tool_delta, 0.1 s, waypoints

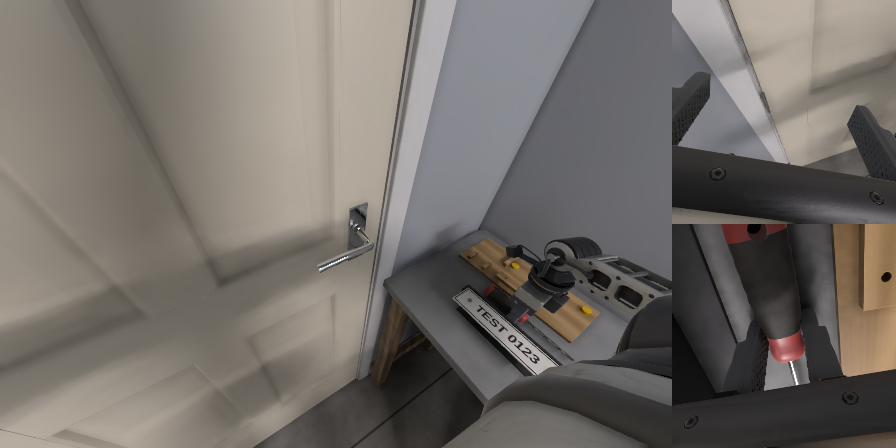R 434 552 306, 0 100 0, 85 0 53, 27. L -480 38 -115, -23 54 81, 96 28 8, 110. Base. Head -26 41. Camera 1365, 0 66 75, 100 0 0

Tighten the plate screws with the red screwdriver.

R500500499500500502473 L500500500 B500500500 E501500
